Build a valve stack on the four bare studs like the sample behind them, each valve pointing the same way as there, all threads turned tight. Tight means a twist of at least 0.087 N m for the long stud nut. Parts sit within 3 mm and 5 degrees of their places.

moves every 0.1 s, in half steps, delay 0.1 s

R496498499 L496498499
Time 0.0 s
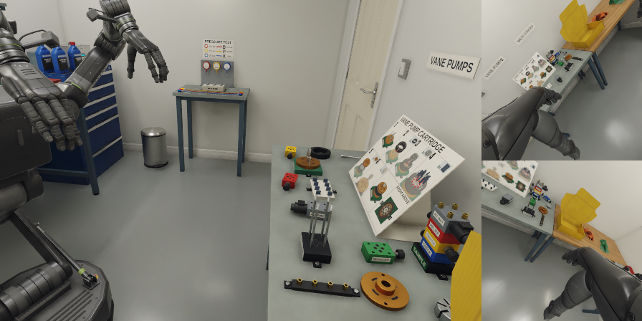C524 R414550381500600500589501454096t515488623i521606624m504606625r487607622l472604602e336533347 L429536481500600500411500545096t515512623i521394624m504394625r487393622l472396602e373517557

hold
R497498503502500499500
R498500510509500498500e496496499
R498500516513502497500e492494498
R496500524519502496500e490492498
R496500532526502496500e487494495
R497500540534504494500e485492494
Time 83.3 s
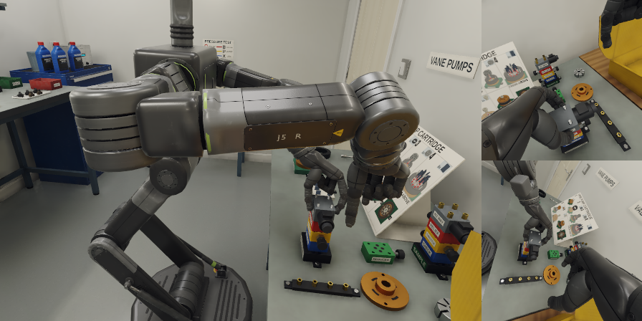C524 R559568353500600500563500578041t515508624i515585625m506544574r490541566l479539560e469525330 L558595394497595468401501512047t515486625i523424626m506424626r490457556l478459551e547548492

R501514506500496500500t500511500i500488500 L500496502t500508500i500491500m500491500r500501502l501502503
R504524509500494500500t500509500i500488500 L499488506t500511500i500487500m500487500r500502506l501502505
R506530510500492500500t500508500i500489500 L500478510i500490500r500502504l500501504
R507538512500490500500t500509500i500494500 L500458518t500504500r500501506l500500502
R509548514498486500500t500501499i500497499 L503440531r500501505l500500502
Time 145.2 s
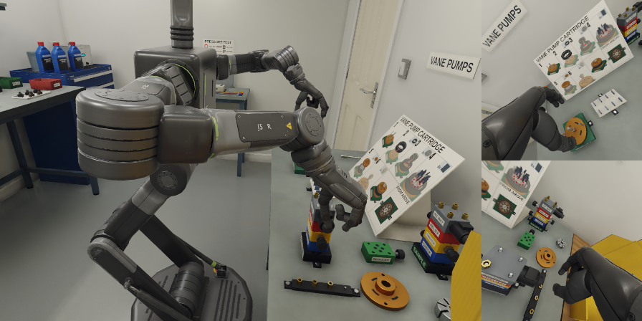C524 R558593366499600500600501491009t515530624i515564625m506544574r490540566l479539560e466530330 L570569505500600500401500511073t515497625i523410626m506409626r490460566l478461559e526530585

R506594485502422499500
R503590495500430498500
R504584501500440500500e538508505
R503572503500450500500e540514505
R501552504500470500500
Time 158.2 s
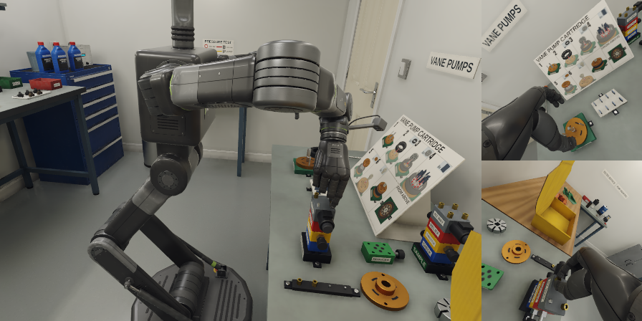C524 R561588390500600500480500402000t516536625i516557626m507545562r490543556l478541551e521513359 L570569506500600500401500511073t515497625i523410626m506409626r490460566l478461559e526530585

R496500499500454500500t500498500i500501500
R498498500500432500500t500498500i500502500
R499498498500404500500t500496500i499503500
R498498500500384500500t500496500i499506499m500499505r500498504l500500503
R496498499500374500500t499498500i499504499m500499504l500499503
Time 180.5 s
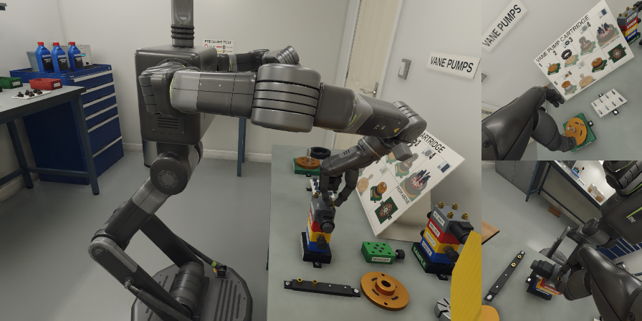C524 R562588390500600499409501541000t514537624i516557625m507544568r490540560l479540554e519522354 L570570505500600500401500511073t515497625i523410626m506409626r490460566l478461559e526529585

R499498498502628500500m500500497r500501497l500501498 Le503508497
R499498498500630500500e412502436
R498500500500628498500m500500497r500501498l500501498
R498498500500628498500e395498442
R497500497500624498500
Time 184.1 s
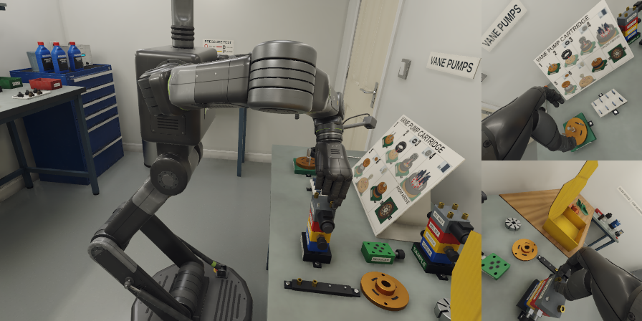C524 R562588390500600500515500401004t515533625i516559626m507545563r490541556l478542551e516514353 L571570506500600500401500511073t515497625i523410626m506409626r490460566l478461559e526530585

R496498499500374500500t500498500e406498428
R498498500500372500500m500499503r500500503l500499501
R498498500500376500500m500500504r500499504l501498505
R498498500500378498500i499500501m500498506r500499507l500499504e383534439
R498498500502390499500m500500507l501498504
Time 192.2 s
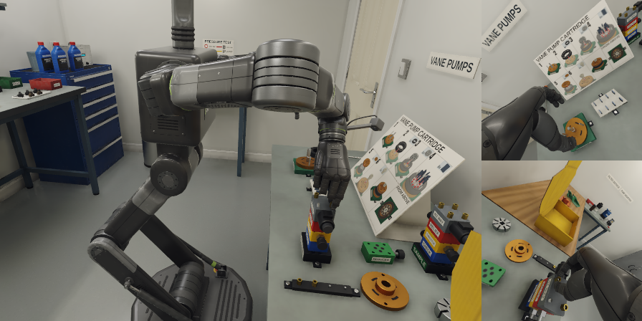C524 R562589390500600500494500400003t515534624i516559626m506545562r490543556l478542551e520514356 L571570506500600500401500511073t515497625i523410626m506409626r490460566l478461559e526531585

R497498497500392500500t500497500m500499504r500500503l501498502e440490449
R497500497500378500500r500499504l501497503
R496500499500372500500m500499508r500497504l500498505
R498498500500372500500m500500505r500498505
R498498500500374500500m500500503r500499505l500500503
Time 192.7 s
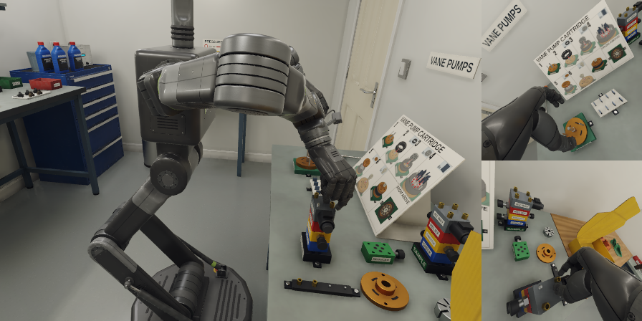C524 R561589390499600500576501434007t515531624i515562626m506543569r490540560l478539555e500516341 L570570506500600500401500511073t515497625i523410626m506409626r490460566l478461559e526530585

R498498500500382498500m500500502
R498498500500396498500m500500502l501500502
R500498500500406498500m500500502r500500502
R502498500502414500500m500500502l500500502
R502500499502420500500m500500502
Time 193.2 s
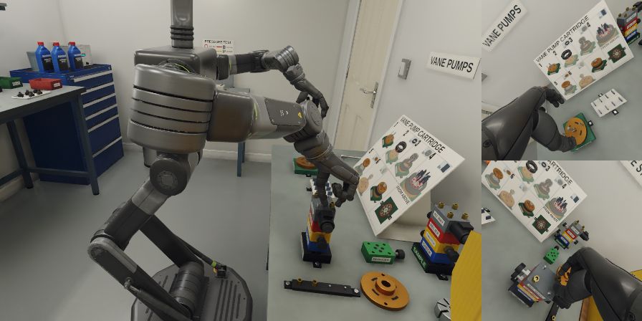C524 R561589390500600499598500518007t515531624i515562626m507544572r490540566l479539558e481522333 L570569505500600500401500511073t515497625i523410626m506409626r490460566l478461559e526530585

R502498499500422500500l500500501
R502498500500422500500e503520497
R501496502500420500500e516532500
R500500502500416500500e526540504 Le500504500
R500498502500410500500e539538509
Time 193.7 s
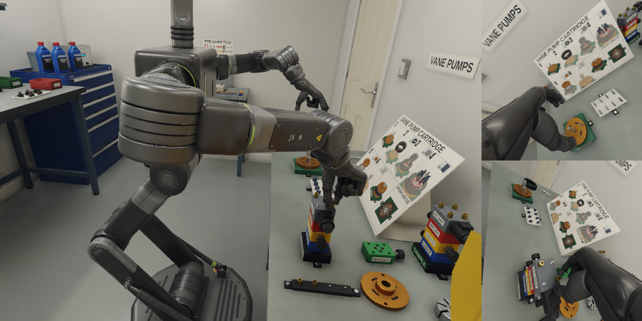C524 R562589390500600500567501574007t515531624i515562626m507544574r490540566l479539559e482528333 L570570505500600500401500511073t515497625i523410626m506409626r490460566l478461559e526531585

R500498502500396500500
R500500502500382500500
R500498502500372500500
R500498502500370500500
R499498504500370500500e601502559
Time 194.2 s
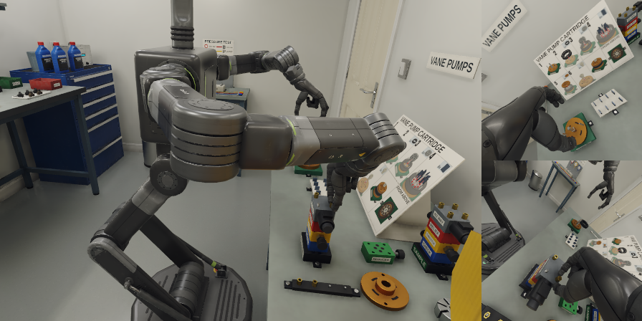C524 R562589390500600500483500598007t515531624i515562626m507544574r490540566l479539559e502533340 L570569505500600500401500511073t515497625i523410626m506409626r490460566l478461559e526531585

R498498501500370500500e596490564
R498498501498370501500
R498498500496368499500e572482562
R498498501496368499500e563460562
R498496500496372499500e545446552
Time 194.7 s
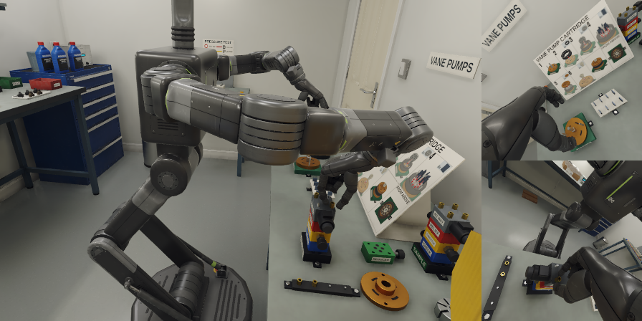C524 R562589391500600501409500542007t515531624i515562626m507544574r490540566l479539559e518531352 L571570505500600500401500511073t515497625i523410626m506409626r490460566l478461559e526531585

R498496500496388499500e533444543
R499496498498410500500e517456531
R499496498498446500500
hold
hold
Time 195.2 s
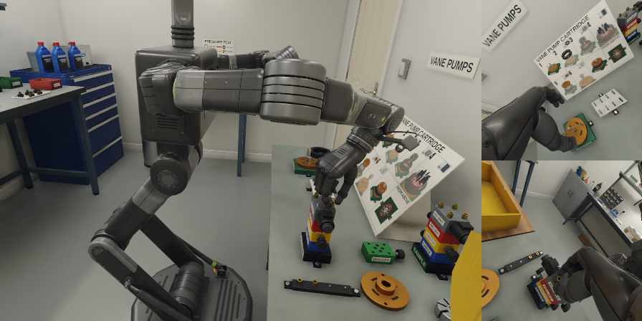C524 R562589391500600500409500460007t515531624i515562626m507544574r490540566l479539559e525520360 L570570506500600500401500511073t515497625i523410626m506409626r490460566l478461559e526531585

hold
R499498498500500500500t500505500i500494500
hold
Rt500505500i501494500
R498498500500498500500t500505500i501496500
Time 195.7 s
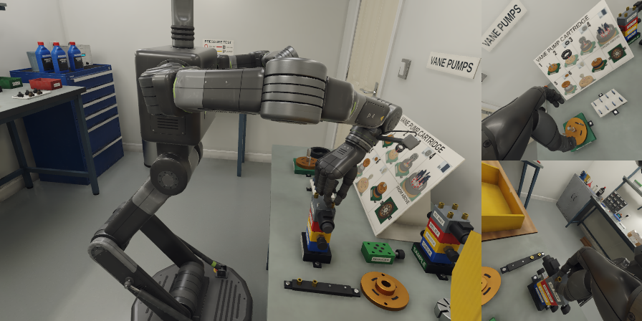C524 R562589390500600500409500459001t515535625i516558626m507544574r490540566l479539559e525520360 L570570506500600500401500511073t515497625i523410626m506409626r490460566l478461559e526531585

Rt500501500i501496499
R498500500500500500500t501506498i501492497m500500499r500500499l500500499
R498500500500510500500t501510496i502488495m500500497r500500497l501500497
R498500500500522500500t501511496i502487495
R498498500500544500500m500500497r500500497l501501497
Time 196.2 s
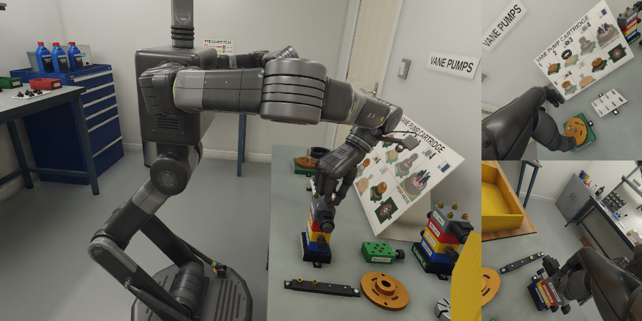C524 R562589390500600500408500462000t515536624i516556626m507544572r490540564l479539558e525521360 L570570506500600500401500511073t515497625i523410626m506409626r490460566l478461559e526531585

R498498500500566500500m500500497r500500497l501500498e493510488
R498498500500594500500m500500497l500500498
R500498500500612498500m500500497r500500497l500500498e469510464
R500498498500622498500
R500498498500624498500t503510497m500500497r500500497l500501498e440502443
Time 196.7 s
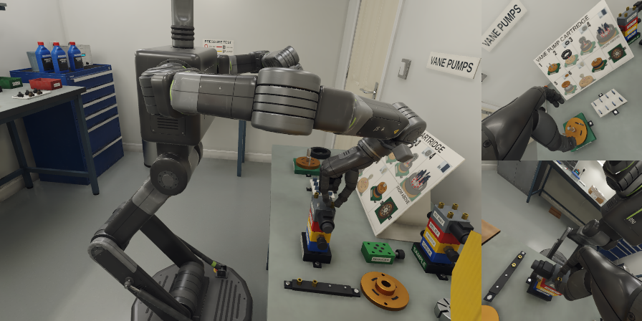C524 R562589390500600499408500539000t514537624i516556626m507544567r491540560l479540554e519524354 L570570505500600500401500511073t515497625i523410626m506409626r490460566l478461559e526531585

R499498498500626498500
R500498498500626498500m500500497r499501498l500501498e415500433
R500498498500624498500
R499498498500624498500e400498443
R499500496500624498500m500501499r500501499l500501499
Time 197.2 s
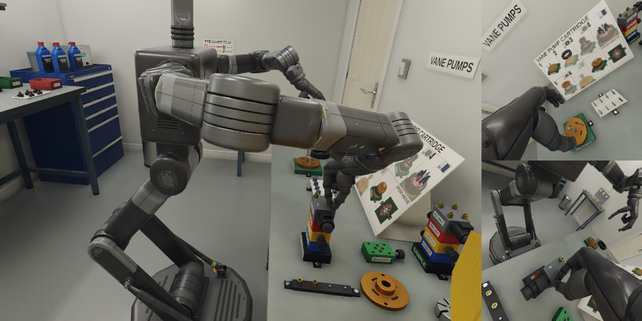C524 R562589390499600499486501599000t515537624i516557626m507544564r490541557l479541552e500524340 L570569506500600500401500511073t515497625i523410626m506409626r490460566l478461559e526531585

R499498496500620498500
R499500496500608498500e420494473
R499500498499594498500t501509497r500502499
R499500498499586498500
R497498497499582498500e462506489
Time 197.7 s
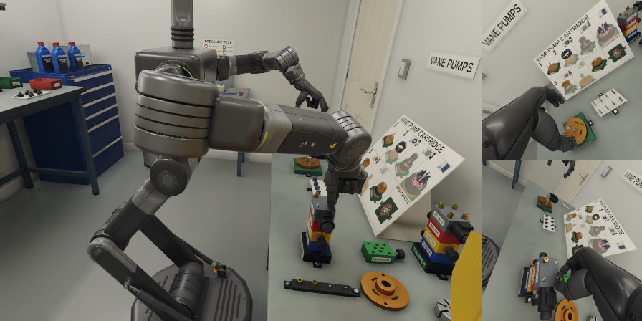C524 R562589390499600500567501575000t516537624i516557626m507545563r490543556l478542551e483523333 L570570506500600500401500511073t515497625i523410626m506409626r490460566l478461559e526531585

R497500497499578498500e475516492
R499500498498578500500e489526493
R499500498498582500500
R499498498498588500500
R499498498497594497500
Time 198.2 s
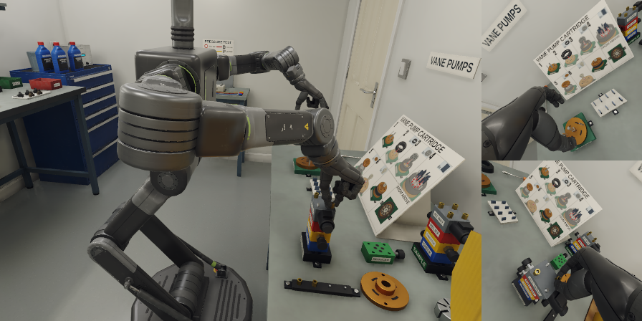C524 R562589390499600501597501524000t516537624i516557626m507545563r490543556l478542551e480527332 L570570506500600500401500511073t515497625i523410626m506409626r490460566l478461559e526531585

R499498498496602499500
R498498500498612500500
R498498500498620500500
R498498500499626498500
R498498500498626500500
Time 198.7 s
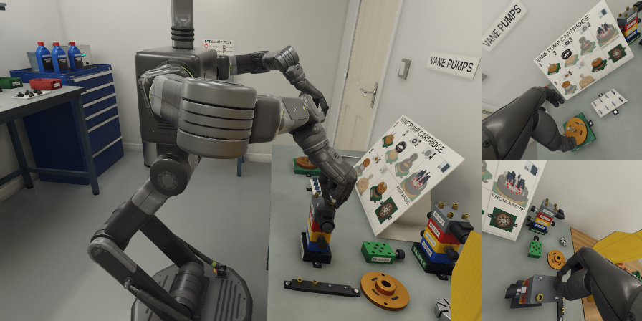C524 R562589390500600501573501431000t516536624i516556626m507545563r490543556l478542551e503525341 L570570505500600500401500511073t515497625i523410626m506409626r490460566l478461559e526531585

R498498500498622500500e596482570 Le500500498
R496498499498608501500e576458567
R496496499498590500500e554444558
R498498500500556500500 Le497492503
R498498500500526500500
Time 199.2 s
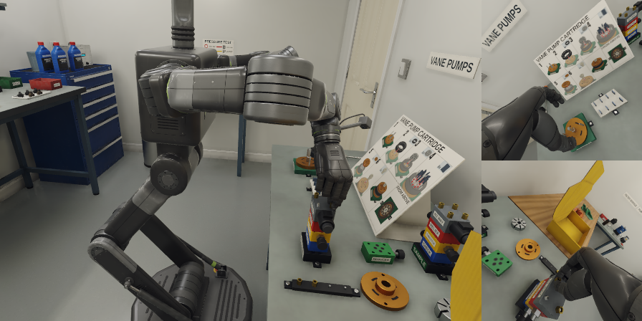C524 R562589390500600500500500400000t515536624i516556625m507545563r490543556l478542551e519518355 L571570506500600500401500511073t515497625i523410626m506409626r490460566l478461559e526531585

hold
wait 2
R498498500500500500500t501506498i501494498
R499498498t500501500i500499500
R499498498500502500500t500499500i500501500
Rt500499500i500502500
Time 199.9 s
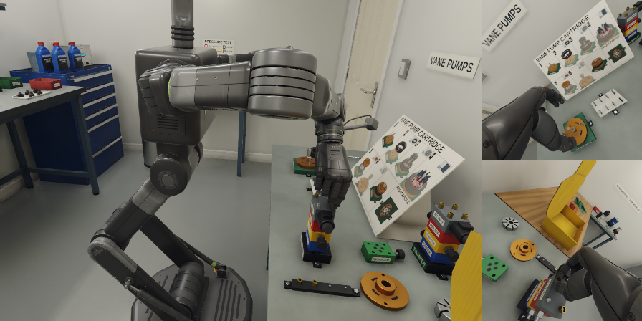C524 R562589390499600500497500400001t515534624i516556626m507545563r490543556l478542551e520517355 L570570506500600500401500511073t515497625i523410626m506409626r490460566l478461559e526530585

R498492500t501498500i500502500
R496480499500496500500t500498500i499503500
R487458493500482500500t500495500i499506500m500500502r500499502l500499501
R476444482500462500500t500497500m500500504r500498506l501498505
R460450462500434500500t500499500m500499504r500499505l500499504e411476434
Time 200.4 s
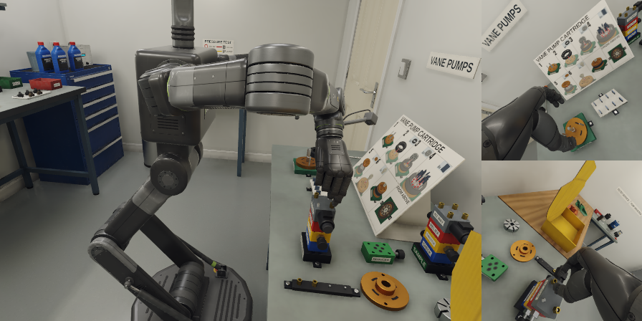C524 R560583389499600500508500400009t515529625i515562626m507545565r490542558l478541552e516514352 L571570506500600500401500511073t515497625i523410626m506409626r490460566l478461559e526530585

R447472444500412500500m499499507r500499503l500499503
R442506431502402500500r500500502l500500502
R443534427502400500500m500501504
R447556428500400500500m500500502r500500502l500500502
R450568435500402500500m500500502r500500502
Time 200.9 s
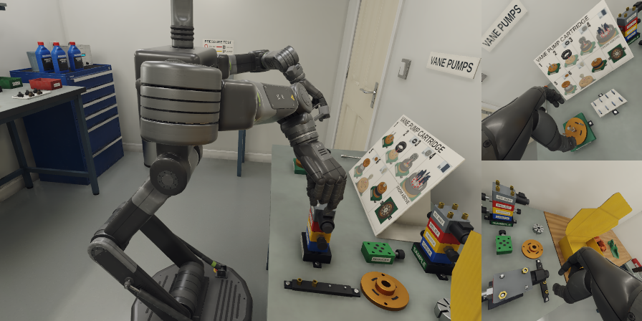C524 R548585373499600501575501434009t515530625i515564626m506544572r490541563l478540557e476525331 L570569505500600500401500511073t515497625i523410626m506409626r490460566l478461559e526530585

R459582447500400500500l500500502
R470592462500400500500r500500502
R482592479500404498500m500500501
R494586492500408498500l501500501e477494503 Le502500500
R502578500500418500500r500499501e518482494
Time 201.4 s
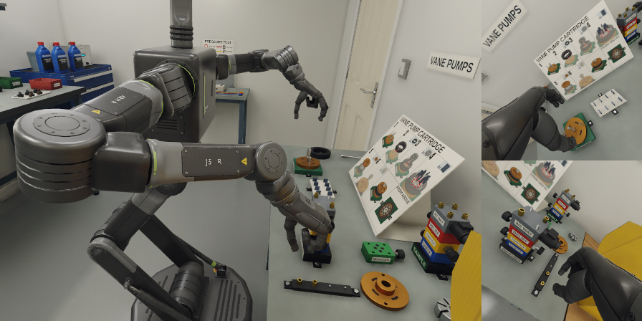C524 R541605366500600500600501509009t515530625i515564626m506544574r490541565l478540559e448536331 L570569505501600500401501511073t515497625i523410626m506409626r490460566l478461559e526530585

R505572503500430500500l501499501e541486491
R507556504500450498500
R503538503500474498500
R501518502
R500508502
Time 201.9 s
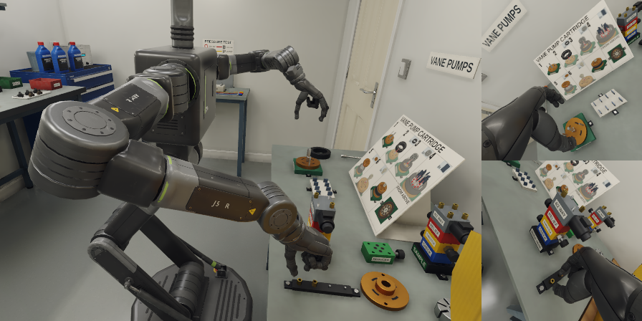C524 R542618366500600500590500543009t515530625i515564626m506544574r490540566l479539560e455535330 L570569505500600500401500511073t515497625i523410626m506409626r490460566l478461559e526530585

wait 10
R501498502
hold
hold
hold
R501508502
R502518500
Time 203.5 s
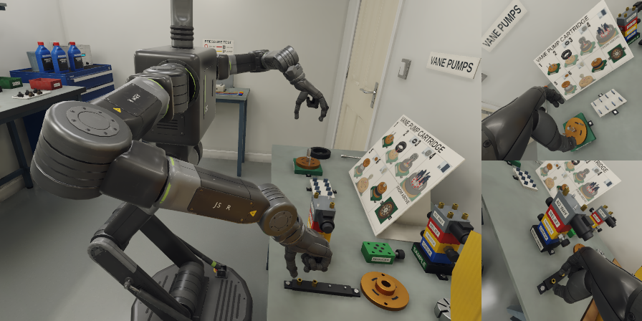C524 R542618366500600500590500543009t515530625i515564626m506544574r490540566l479539560e456535330 L570569505500600500401500511073t515497625i523410626m506409626r490460566l478461559e526530585

R502528500
R502530500
R501526502
R501516502
R500508500
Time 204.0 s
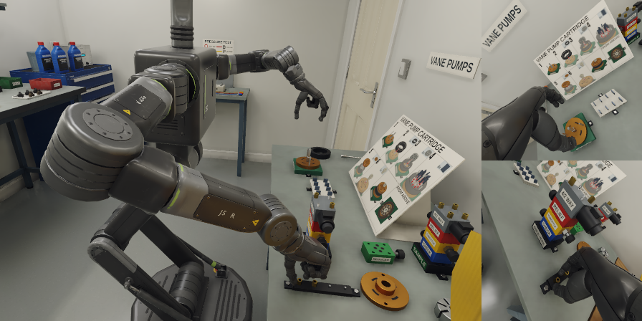C524 R542624366500600500590500543009t515530625i515564626m506544574r490540566l479539560e460535330 L570569505500600500401500511073t515497625i523410626m506409626r490460566l478461559e526530585

hold
hold
Rt500503500i500497500
R498498500t500506500i500494500
hold
Rt500505500i501493500
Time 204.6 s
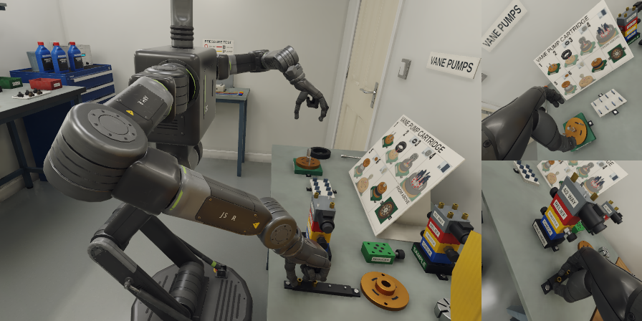C524 R542625366500600500590500543003t515534625i515560626m506544574r490540566l479539560e460535330 L570569505500600500401500511073t515497625i523410626m506409626r490460566l478461559e526530585

Rt500505500i501494500
Rt500502499i501497499
Rt500507498i501493497m500500499r500500499l500500499
Rt501512496i502488495m500500497r500500497l500500497
Rt502513495i502487495l501500497
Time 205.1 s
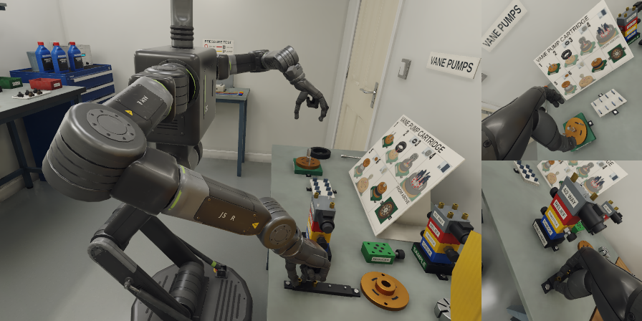C524 R542625366500600500590500543000t515536625i516557626m506544574r490540566l479539559e460535330 L570569505500600500401500511073t515497625i523410626m506409626r490460566l478461559e526530585

Rt502514495i502487495m500500497r500500497
Rm500500497r500500497l501501497
R500492502m500500497
R500486502m500500497r500500497l500500498
R498466501500494500500m500500497r500500497l500500498
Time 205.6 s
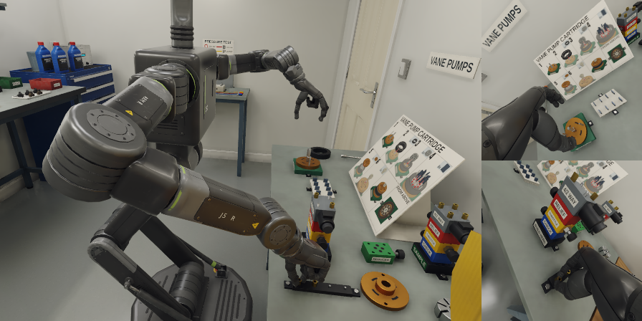C524 R542625366500600500590500543000t515537624i516556625m506544569r491540561l480540555e460535330 L570569505500600500401500511073t515497625i523410626m506409626r490460566l478461559e526530585

R491442504500482500500
R481418510500464500500m500500497r499501498l500501498
R469402517500442502500
R464392522500424502500m500500497r499501499
R465386527502410500500m500501498r500501499l500501499
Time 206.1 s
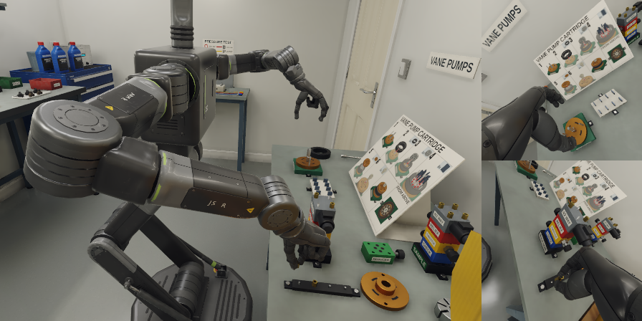C524 R538608368500600499576501566000t515537624i516556625m507544565r490540558l479540552e451534331 L570569505500600500401500511073t515497625i523410626m506409626r490460566l478461559e526530585

R474392531502402500500
R483402535501396502500
R497416538500392502500r500501499
R509432541500390502500
R523446542500390502500e637470512 Le500500502
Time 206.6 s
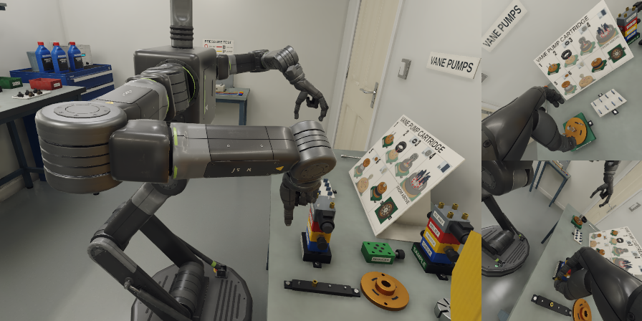C524 R533585375501600500503500600000t515537624i516556625m507545563r490542556l478541551e466532330 L570569505501600500401500511073t515497625i523410626m506409626r490460566l478461559e526530585

R533460545500390502500e647466523
R541472545500390502500e649466539
R546484548500390502500e646474551
R554492550500392502500e646478568
R560500551498392500500e640484578
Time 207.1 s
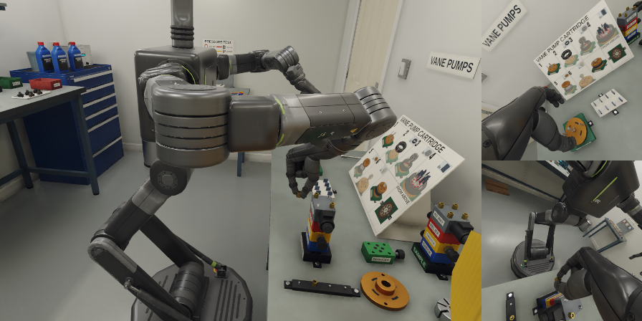C524 R541578385500600500429500570000t515537624i516556625m507545563r490542556l478541551e493526336 L570570505500600500401500511073t515497625i523410626m506409626r490460566l478461559e526530585

R566508553500392500500e623476589
R570516552500392500500e615462603
R568518549500398500500e593452602
R560522541499410498500e574464594
R544520531500434498500e546484564
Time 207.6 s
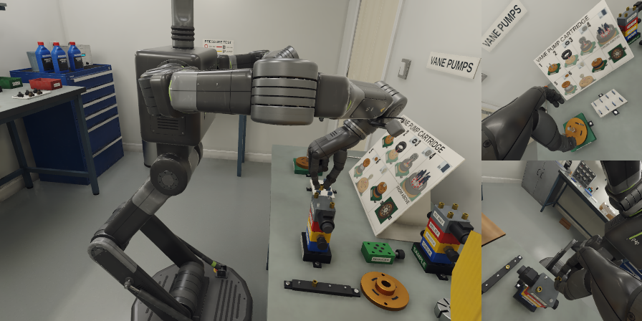C524 R557580396499600500401499489000t515537624i516556625m507545563r490542556l478541551e523519358 L571570505500600500401500511073t515497625i523410626m506409626r490460566l478461559e526530585

R523520516500464498500
R507514504
R499508498500498498500
hold
R498500500500500500500
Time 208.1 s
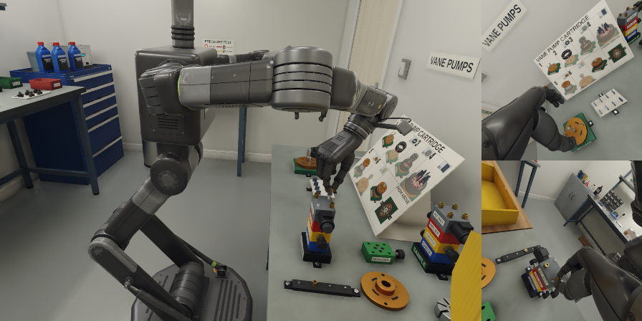C524 R563585401500600500408500460000t515537624i516556625m507545563r490542556l478541551e529517367 L570570506500600500401500511073t515497625i523410626m506409626r490460566l478461559e526530585

hold
hold
Rt503513496r499501499
hold
R495498497
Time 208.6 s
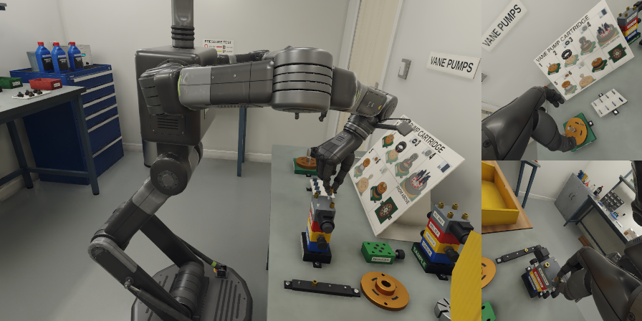C524 R563585401500600500408500460000t515537624i516556625m507545563r490542556l478541551e529517367 L570570506500600500401500511073t515497625i523410626m506409626r490460566l478461559e526530585

hold
hold
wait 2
R498502501
R496506501
R496510501
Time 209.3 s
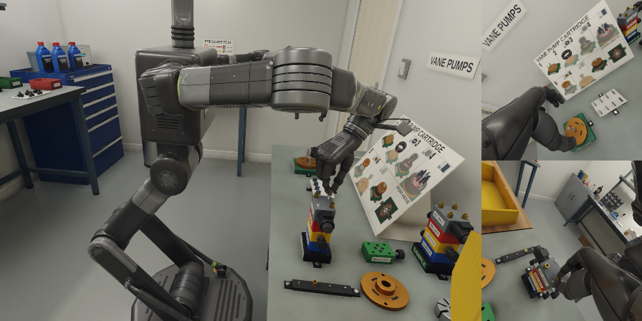C524 R563585400500600500408500460000t516537624i516556625m507545563r489543556l478541551e529518367 L570570506500600500401500511073t515497625i523410626m506409626r490460566l478461559e526530585

R498510500
R498510500
R498508500
R498508500
R498506500
